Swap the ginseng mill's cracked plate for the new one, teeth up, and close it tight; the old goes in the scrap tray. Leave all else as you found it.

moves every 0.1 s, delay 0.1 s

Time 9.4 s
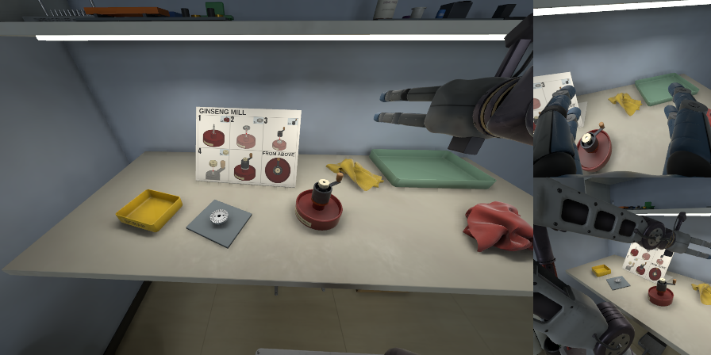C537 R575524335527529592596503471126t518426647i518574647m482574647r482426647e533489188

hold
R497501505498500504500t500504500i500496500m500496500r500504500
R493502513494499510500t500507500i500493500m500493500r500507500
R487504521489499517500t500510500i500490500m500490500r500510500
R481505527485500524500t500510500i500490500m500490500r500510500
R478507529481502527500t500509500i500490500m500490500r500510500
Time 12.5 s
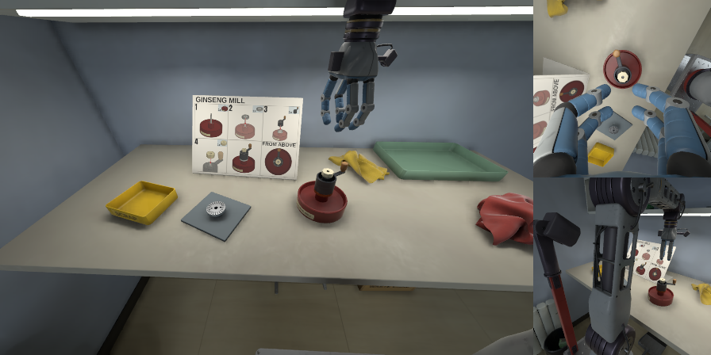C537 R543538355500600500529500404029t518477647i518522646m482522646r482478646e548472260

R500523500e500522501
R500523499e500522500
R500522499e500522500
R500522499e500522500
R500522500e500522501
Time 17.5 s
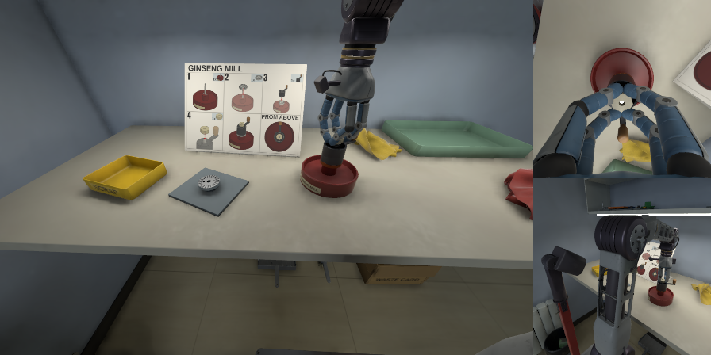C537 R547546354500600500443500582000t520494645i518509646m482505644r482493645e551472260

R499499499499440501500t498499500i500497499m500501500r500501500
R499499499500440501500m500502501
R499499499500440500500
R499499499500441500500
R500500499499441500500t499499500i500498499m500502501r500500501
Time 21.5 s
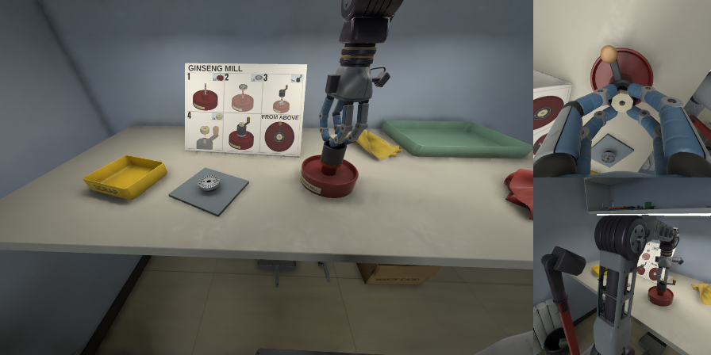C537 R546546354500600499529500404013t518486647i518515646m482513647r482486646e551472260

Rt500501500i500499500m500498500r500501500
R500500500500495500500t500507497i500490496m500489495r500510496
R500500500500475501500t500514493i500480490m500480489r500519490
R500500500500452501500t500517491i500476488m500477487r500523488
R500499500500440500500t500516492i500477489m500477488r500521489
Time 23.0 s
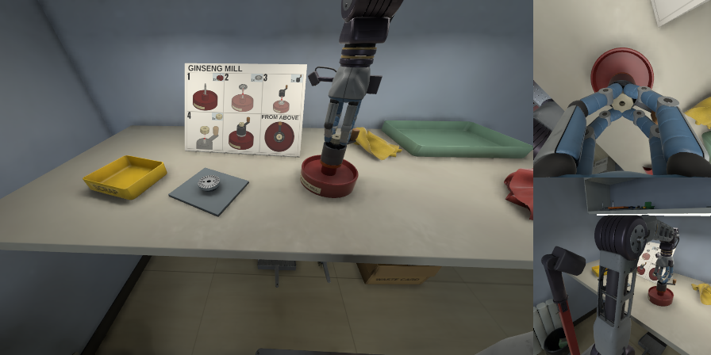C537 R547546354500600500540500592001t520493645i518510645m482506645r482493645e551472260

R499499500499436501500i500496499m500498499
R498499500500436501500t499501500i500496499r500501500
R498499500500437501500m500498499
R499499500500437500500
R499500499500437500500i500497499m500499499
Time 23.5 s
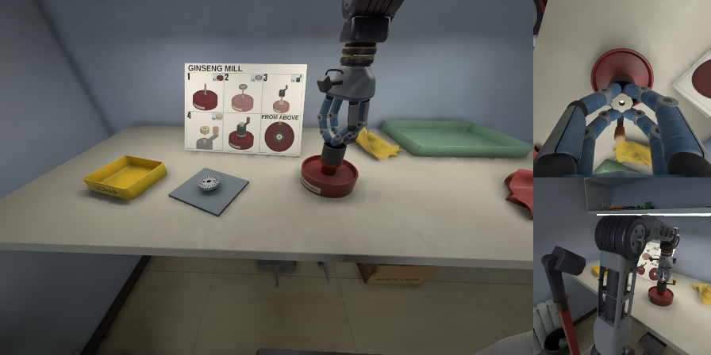C537 R547546354500600500435500576002t520492646i518510646m482506645r482492645e551472260

R499500499500437501500r500501500
R499500499499437501500t499500500i500499500m500501500
R499500499499437500500r500500501
R499500499500437500500
R500500499500437501500i500499500m500501500r500499500
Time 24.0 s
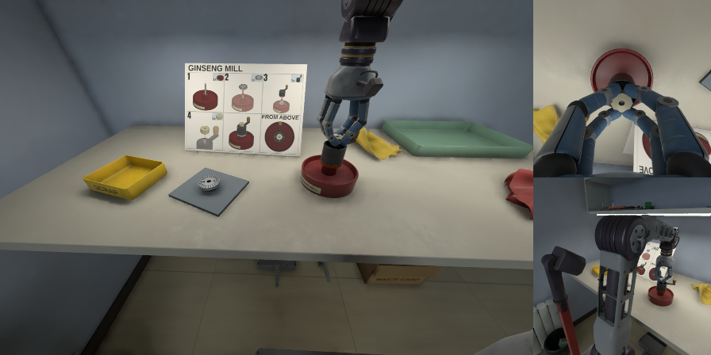C537 R546546354500600500403500476003t520491646i518510646m482507645r482492646e551472260

R500500499499437501500t499500500
R500500500499437500500
R500500500500441500500i500500499m500502501
R500500500500463500500t499497500i500502500m500504501r500497501
R500500500500491500500t499493500i500506500m500509501r500493501
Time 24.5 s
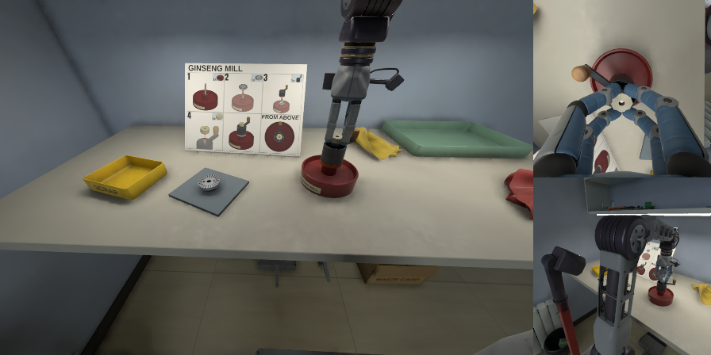C537 R546546354500600499474499403003t520491646i518511646m482507646r482491646e551472260

R500500500500521500500t499490500i500508501m500511501r500490501
R500500500501543500500t499491501i500508501m500510501r500491501
R500500500500556500500t499494500
R500500500500561499500t500498500i500502500
R500500500500563499500r500499500
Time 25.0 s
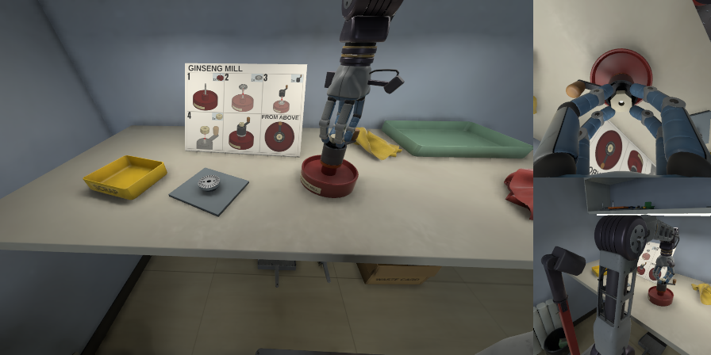C537 R546546354500600500426499433023t518480647i518519647m482519647r482481647e551472260

R500500500500563499500
R500500500500563500500
R500500500500563500500
R500500500500564499500
R500500500500564499500
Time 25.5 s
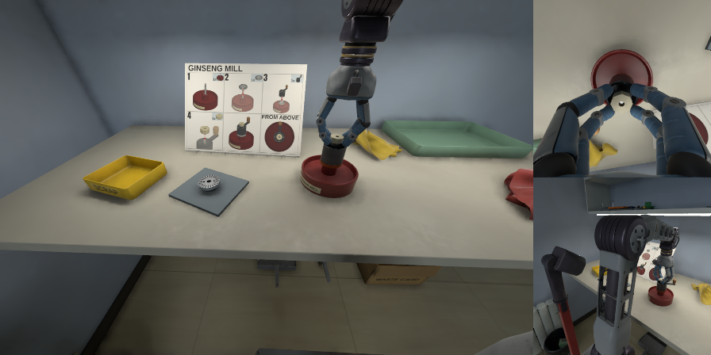C537 R546546354500600500407500537023t519480647i518519647m482520647r482480647e551472260

R500500500500563499500
R500500500500563500500
R500500501500563500500
R500500500501563499500
R500500500500563499500
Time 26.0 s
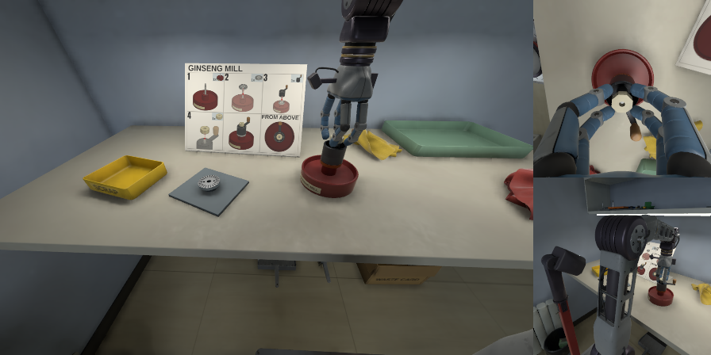C537 R546546354500600499493501600023t519480647i518519647m482520647r482480647e551472260

R500500500500563499500
R500500500500564500500
R500500500501564499500
R500500500500563499500
R500500500500563499500
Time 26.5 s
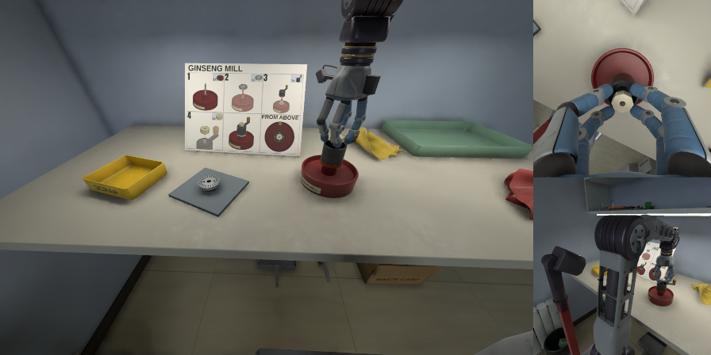C537 R546546354500600500587500549023t519480647i518519647m482520647r482480647e551472260

R500500500500563500500
R500500500501563500500
R500500500500563499500
R500500500500564499500t500502500i500498500m500497500r500502500
R500500500500564499500t500505500i500495500m500494500r500506500
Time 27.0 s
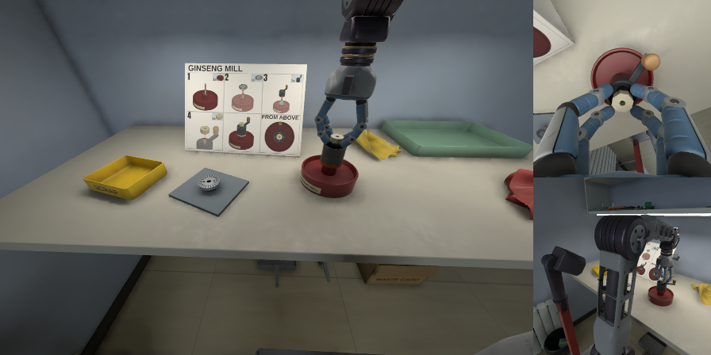C537 R546546354500600499582500443023t519480647i518519647m482520647r482480647e551472260

R500500500500559499500
R500500500500538500500t500505500i500495500m500494500r500506500
R500500500500516500500t500505500i500495500m500495500r500506500
Rt500503500i500499500m500498500r500502500
Rt500504498i500492497m500492496r500509496
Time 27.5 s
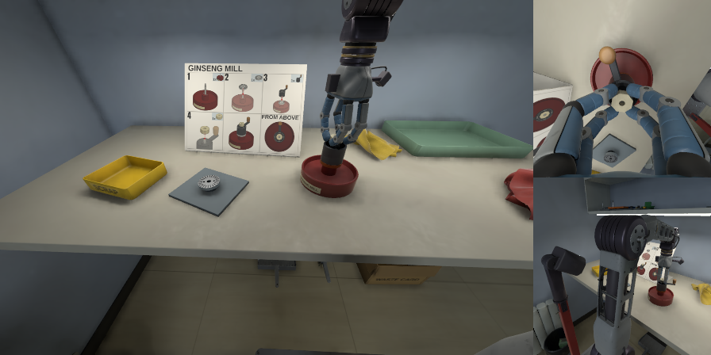C537 R546546354500600500528500404010t519487647i518514647m482512647r482487647e551472260

R500500500500495500500t500511494i500481490m500481490r500520490
R500500500500475500500t500518490i500471484m500473484r500528483
R500499500500452501500t499518490i500471483r500525485
R500498500500440501500t499517491i500473484m500475485r500525485
R500498501500437501500i500473485
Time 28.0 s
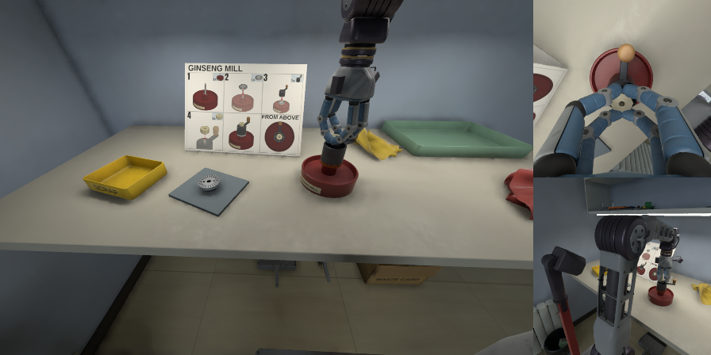C537 R546546354500600499566500425000t520493644i518508644m482504643r482495643e551472260

R499498501500437501500
R499498501500437501500m500477486r500524486
R499498501500437501500
R499498501500437501500
R499498501500437501500
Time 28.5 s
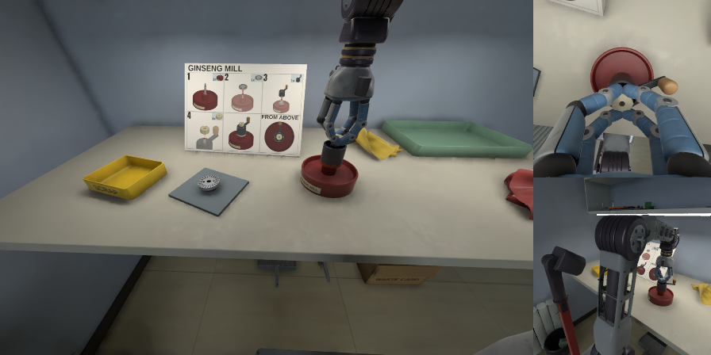C537 R546546354500600499597500526000t520494643i518508644m482504643r482495643e551472260

R499498501500436501500t498514493i500474486m500478487r500523487
R499498500500436501500
R499498500500437501500i500475487m500479488r500522488
R498498500500437501500t498513493i500476487r500521488
R498498500500437501500t498512494i500478489m500482490r500519490
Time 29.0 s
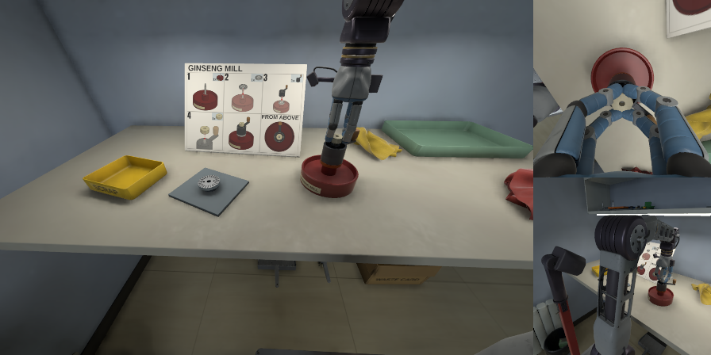C537 R547546354500600500519500598000t520494644i518508645m482504644r482495644e551472260

R498498500500437501500t499510495i500481491m500484492r500517492
R498498500499437500500t499509496i500483492m500486493r500515493
R499499499499437500500t499508496i500484493m500488494r500514494
R499499499500437501500t498507497i500486494m500490495r500511495
R499499499500437501500t498505498i500489496m500493497r500509496
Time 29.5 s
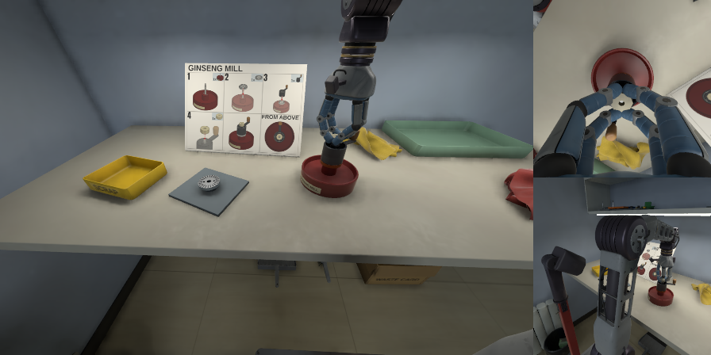C537 R547546354500600500420500560000t520493645i518509645m482504644r482494645e551472260

R499499499500437501500t498504498i500491496m500495497r500507497
R499499499499437500500t499503499i500493497m500497498r500505498
R500499499499437500500t499502499i500495498m500499499r500503499
R500499499500437500500t499501500i500496499m500499500r500502500
R500499499500437501500m500500501
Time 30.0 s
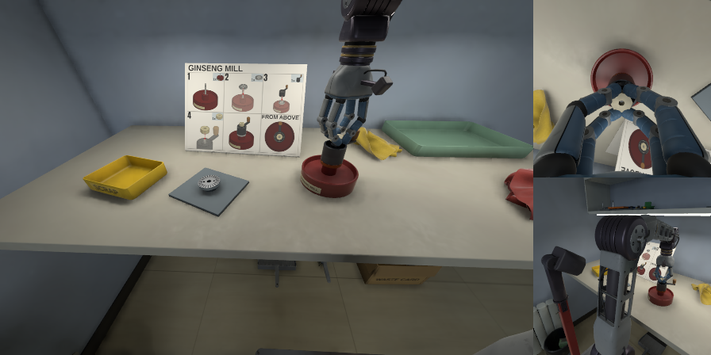C537 R546546354500600500411500455002t520492646i518510646m482505645r482493645e551472260

R500500499500436501500i500496499r500501500
R500500500500441500500t499501500i500497499m500501500
R500500500500464500500t499498500i500500499m500504500r500498500
R500500500500491500500t499493500i500505500m500510501r500492501
R500500500500521500500t499489500i500509500m500513501r500488501
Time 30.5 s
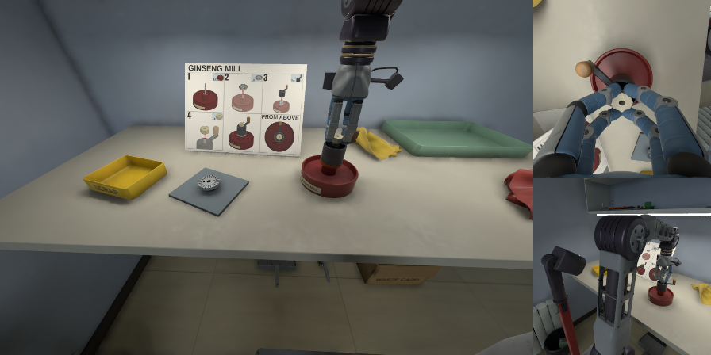C537 R546546354500600500477500403003t520491646i518510646m482507645r482492645e551472260

R500500500500543500500t499490500i500509500m500512501r500488501
R500500500500556500500i500508501r500491501
R500500500500561499500i500503500m500503500r500497500
R500500500500563499500t500500501
R500500500500563500500r500501500
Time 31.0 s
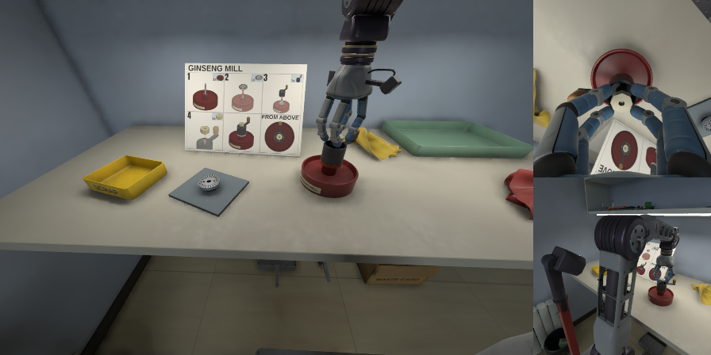C537 R546546354500600500413500451024t519480646i518520647m482520646r482480647e551472260

R500500500500563500500
R500500500500563500500
R500500500500563499500
R500500500500564499500
R500500500500564500500
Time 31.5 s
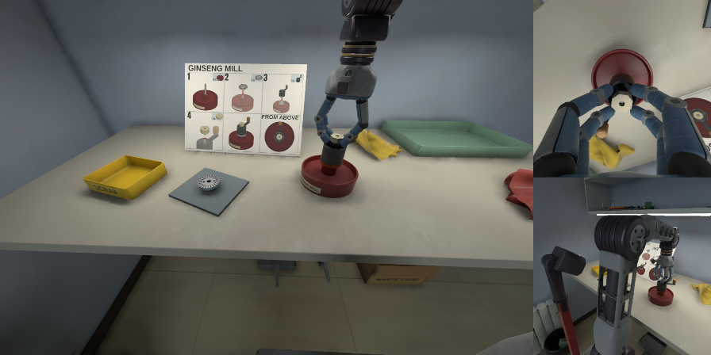C537 R546546354500600500418500557024t519480647i518520646m482520646r482480647e551472260

R500500500500563500500
R500500500500563500500
R500500500500563499500
R500500500500563499500
R500500500500563499500
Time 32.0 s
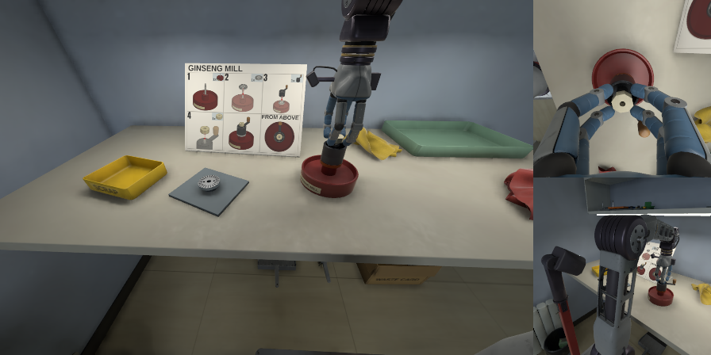C537 R546546354500600500516500599024t519480647i518520646m482520646r482480647e551472260

R500500500500564500500
R500500500500564500500
R500500500500563499500
R500500500500563499500
R500500500501563499500
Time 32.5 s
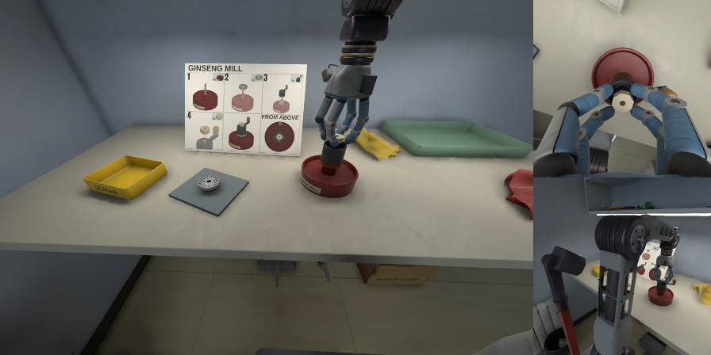C537 R546546354500600499596500529024t519480647i518520646m482520646r482480647e551472260

R500500500501563499500
R500500500500563499500
R500500500500564500500t500503500i500499501m500499501r500502500
R500500500500564500500t500506500i500496501m500496501r500505500
R500500500500559499500t500506500i500495500m500495500r500505500
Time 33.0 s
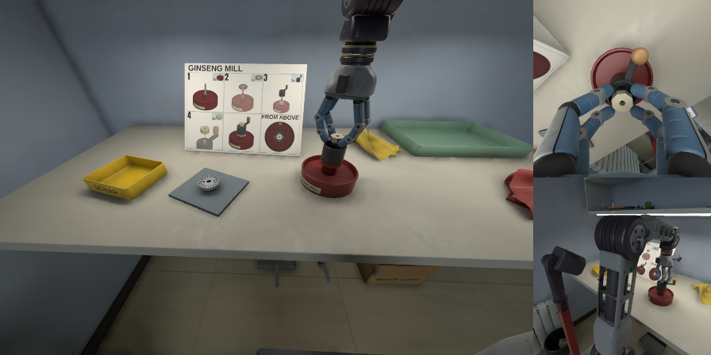C537 R546546354500600500567500426022t519482647i518520647m482520647r482481647e551472260

R500500500500538499500t500506500i500494500m500494500r500505500
R500500500500515500500t500505500i500494500m500494500r500506500
R500500500500503500500t500501500i500497500m500497500r500503500
Rt500506497i500492496m500492496r500508496
Rt500511494i500484492m500485492r500515492
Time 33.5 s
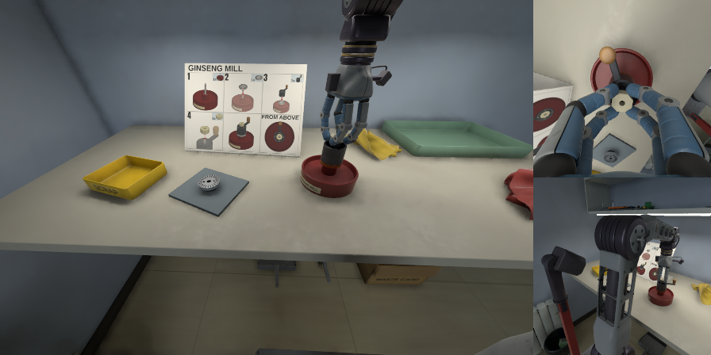C537 R546546354500600500528500404010t519488647i518514647m482512647r482487647e551472260

R500500500500495500500i500485493m500487494
R500499500500475500500t499507497i500489495m500493497r500509496
R500499500500453501500t499506498i500490496m500495498r500504499
R500499500500440501500i500491497r500505499
R500499500500437501500m500495498r500506498
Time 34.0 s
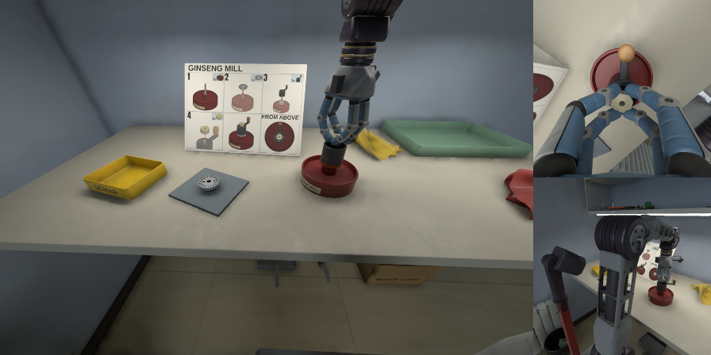C537 R546546354500600500566500425004t519491645i518512646m482508644r482492644e551472260

R500499500500437501500t499506498i500490497m500494498
R500499500500437501500i500489495m500493497r500508497
R500499500500437500500
R499499500500437500500
R499499500500437501500i500490497m500494498r500507498
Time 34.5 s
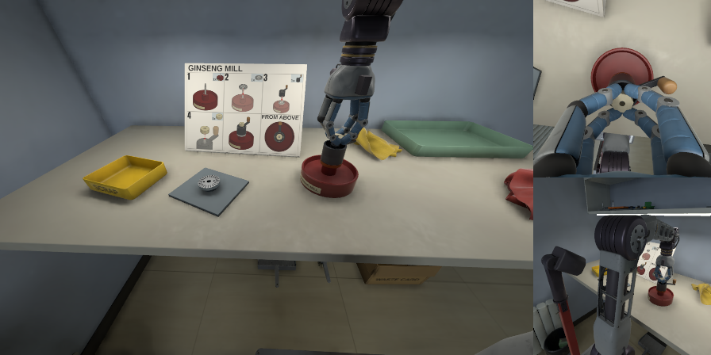C537 R546546354500600500596500526003t519492646i518511646m482508645r482492645e551472260

R500499501500437501500
R500499501500437501500
R499499500500436501500
R499499500500436501500t499503498i500492497m500495498r500505498
R499499500500437500500t499502499i500494498m500497499r500504499
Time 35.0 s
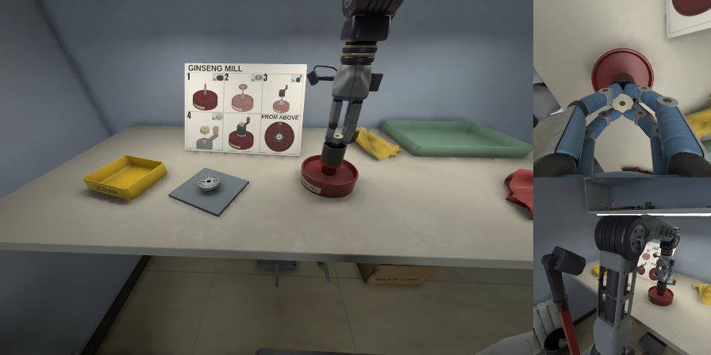C537 R547546354500600500518500598002t519492646i518511646m482508645r482492645e551472260

R499500500500437500500t499501499i500495498m500498499r500502499
R499500500500437501500
R499500500499437501500
R499499500499437501500t499504499i500493498m500497499r500505499
R499499499500437500500t499506498i500491497m500494498r500508498
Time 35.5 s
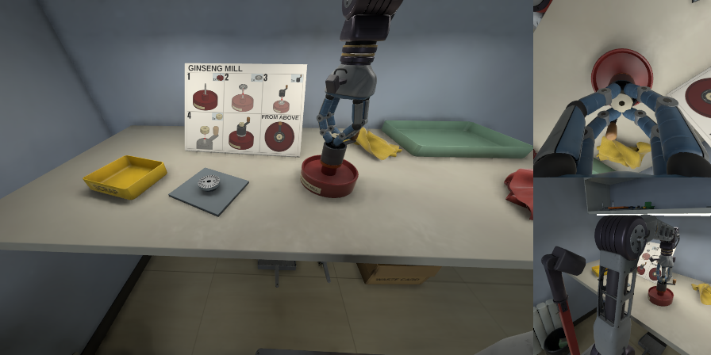C537 R547546354500600500427500569004t519491646i518511646m482507645r482491645e551472260

R499500499500437501500i500491496r500508497
R499500499500437501500t499505498i500492497m500495499r500506498
R500500500499437500500t499503498i500494497m500498499r500505498
R500499500500437500500t499502499i500496499m500499500r500503499
R500500500500437500500t499501499i500497498m500500499r500502499
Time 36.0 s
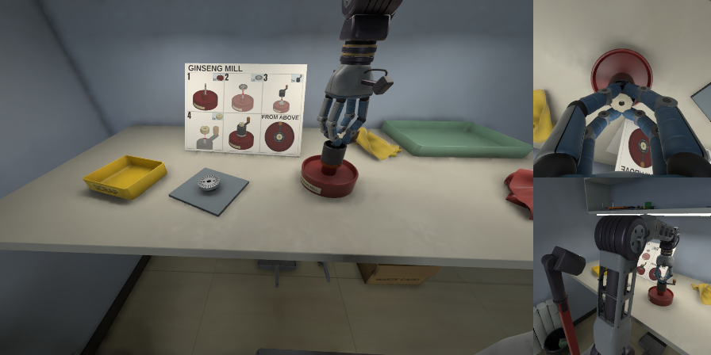C537 R546545354500600500411500455003t519491646i518510646m482507645r482491646e551472260

R500500500500437501500i500497499m500501500r500501500
R500500500499441500500t499501500i500497499
R500500500500463500500t499496500i500502500m500505501r500496500
R500500500500491500500t499488501i500510500m500513502r500488501
R500500500500521500500t499483500i500515500m500518501r500482501
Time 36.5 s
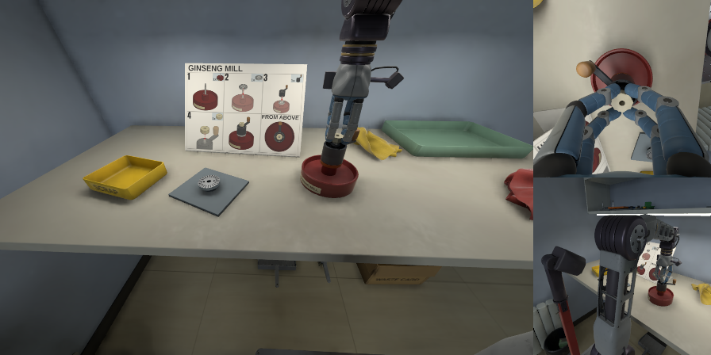C537 R546545354500600500478500403007t519489646i518512647m482510646r482490646e551472260

R500500500500543500500t500485500i500515500m500516500r500483501
R500499500500555500500t500492500r500490500
R500500500500558499500i500504500m500504500r500496500
R500500500500559499500
R500500500500560499500
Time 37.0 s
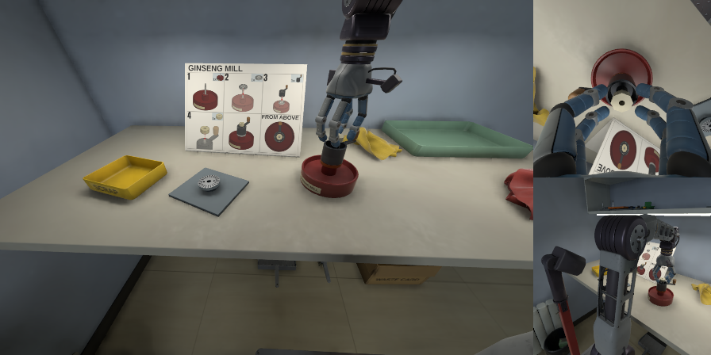C537 R546545354500600500414500449039t518472647i518528647m482527646r482472647e551472260

R500500500500560500500
R500500500500559500500
R500500500500559500500
R500500500500560499500
R500500500500560499500
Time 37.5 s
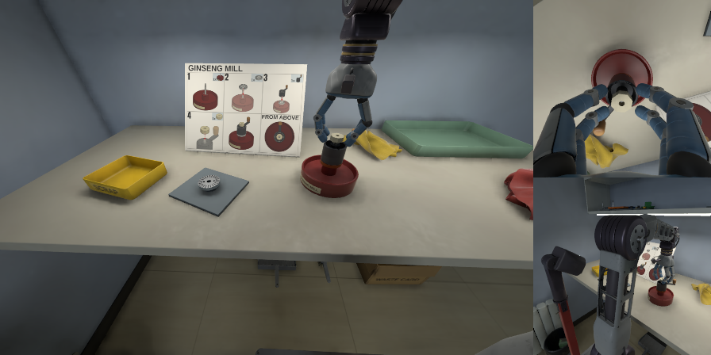C537 R546545354500600500413500550039t518472647i518528647m482527647r482472647e551472260

R500500500500559500500
R500500500500559500500
R499500500500560499500
R497500501500560499500
R495500503500560499500
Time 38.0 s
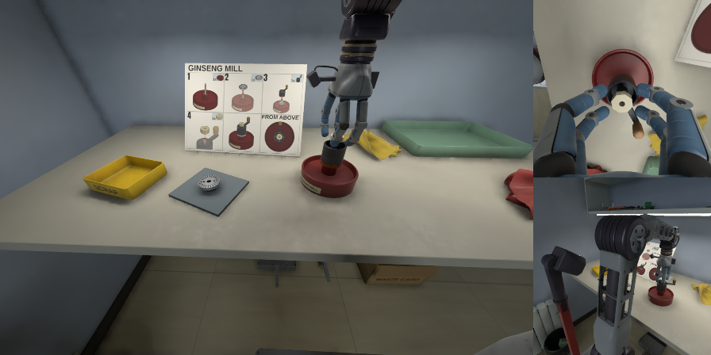C537 R546545354500600499501501600039t518472647i518528647m482527647r482472647e551472260

R495500505500559500500
R497500507501559500500
R500499508501560499500
R502499509500560499500
R505500506500560500500
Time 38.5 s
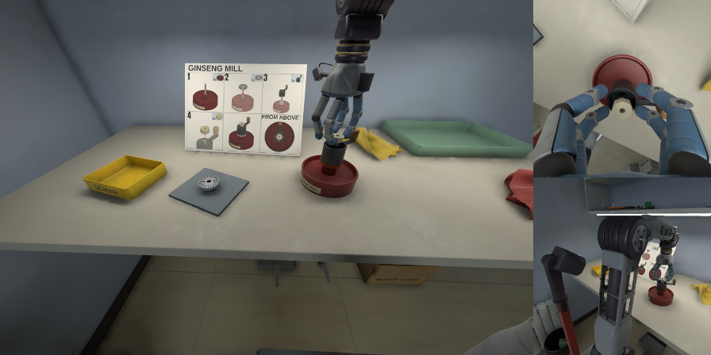C537 R545545357500600500587500549039t518472647i518528647m482527647r482472647e550473263

R508501503500559500500t500502500i500498500m500498500r500502500
R509500499500559499500t500506500i500495500m500495500r500506500
R508500498500556499500t500509500i500491500m500492500r500509500
R505499498500537499500t500506500i500493500m500495500r500505500
R502500499t500506500i500495500m500495500r500506500
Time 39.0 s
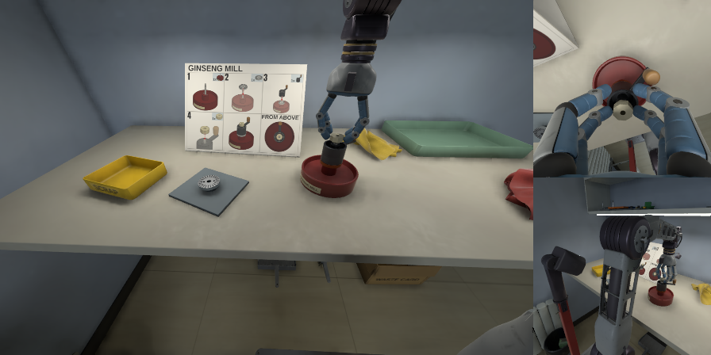C537 R548545358500600500588500452026t518479647i518522647m482522647r482478647e551473264

R500500500500502500500t500501499i500499499m500498499r500502499
Rt500504498i500495498m500493498r500507498
R499500500500496500500t500506498i500491497m500489496r500511496
R496500501500475500500
R493500502500452500500t500503499
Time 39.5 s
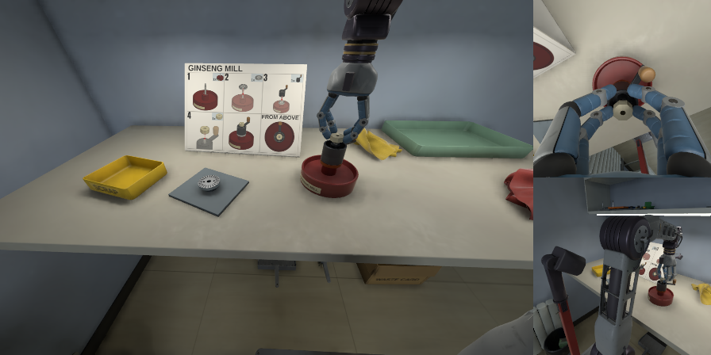C537 R548545358500600500588500452011t518486645i518514645m482521646r482480647e551473264

R491500501500439501500
R491500499500437501500
R491499497500437501500
R491499496500437501500
R493500494500437501500
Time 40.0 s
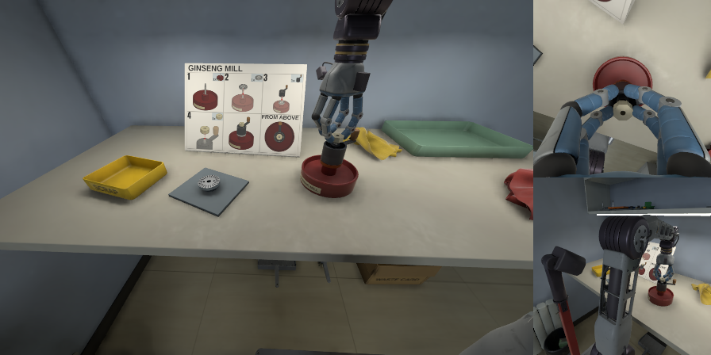C537 R544545358500600500585500553006t518488644i518510644m482521646r482480646e550473264

R494500492500437500500
R496499491500436500500
R498499491499436501500
R501500491499437501500
R502500491500437501500
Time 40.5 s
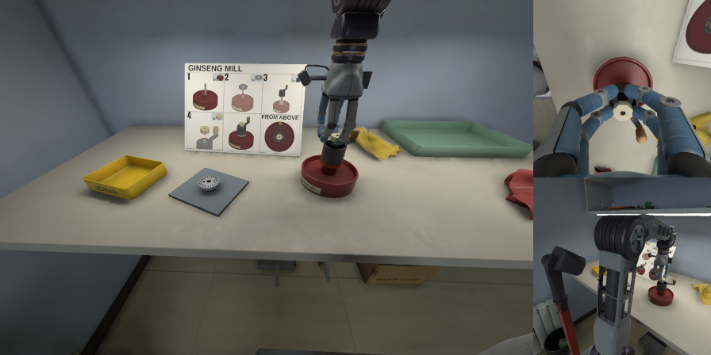C537 R542545353500600499489501599006t518488644i518510644m482521646r482480646e550472260

R504499492500437501500
R506499493500436500500
R507500495500436500500
R508500496500437500500
R509500498499437501500
